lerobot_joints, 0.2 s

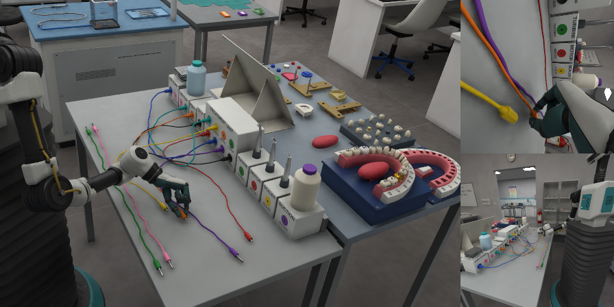R joints -21 28 98 -31 -71 35, 264 -526 22, -34 -62 -70, 88 -48 0, 0, tips 15 37 124, 16 59 126, 6 44 66, -10 41 58, -21 40 53. Torso joints 430. Base. Camera -632 -1171 1022, 72 40 -57, 53 -84 9
{"j1.pos": -21.2, "j2.pos": 28.0, "j3.pos": 98.5, "j4.pos": -31.5, "j5.pos": -71.1, "j6.pos": 34.9, "grip.pos": 0, "thumb_x.pos": 14.9, "thumb_y.pos": 36.7, "thumb_z.pos": 123.8, "index_x.pos": 15.5, "index_y.pos": 59.3, "index_z.pos": 126.0, "middle_x.pos": 6.3, "middle_y.pos": 44.0, "middle_z.pos": 66.4, "ring_x.pos": -9.6, "ring_y.pos": 40.5, "ring_z.pos": 58.0, "little_x.pos": -21.4, "little_y.pos": 40.3, "little_z.pos": 52.9, "t1.pos": 429.8, "forward.pos": 0.0, "left.pos": 0.0, "turn_left.pos": 0.0}

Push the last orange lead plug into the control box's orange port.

{"j1.pos": -19.9, "j2.pos": 29.7, "j3.pos": 104.6, "j4.pos": -28.5, "j5.pos": -75.5, "j6.pos": 29.8, "grip.pos": 0, "thumb_x.pos": 16.9, "thumb_y.pos": 48.7, "thumb_z.pos": 119.8, "index_x.pos": 18.5, "index_y.pos": 44.3, "index_z.pos": 120.0, "middle_x.pos": 6.3, "middle_y.pos": 44.0, "middle_z.pos": 63.3, "ring_x.pos": -9.6, "ring_y.pos": 41.5, "ring_z.pos": 56.0, "little_x.pos": -21.2, "little_y.pos": 40.9, "little_z.pos": 51.6, "t1.pos": 429.9, "forward.pos": 0.0, "left.pos": -0.1, "turn_left.pos": 0.0}
